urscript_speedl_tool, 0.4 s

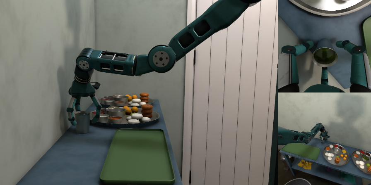R -215 271 1087, 0 100 0, 49 0 -87, 72, tips 0 -44 152, 38 22 152, -39 22 153. Base. Camera 323, 0 15 99, 100 -1 0

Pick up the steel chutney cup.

speedl(in_tool([0.000, 0.000, 0.000, 0.00, 0.00, 0.00]), a=5)
rq_move(150)
set_thumb([0.000, 0.017, -0.001])
set_index([-0.014, -0.008, 0.000])
set_middle([0.013, -0.010, 0.002])
set_base([0.000, 0.000, 0.000])
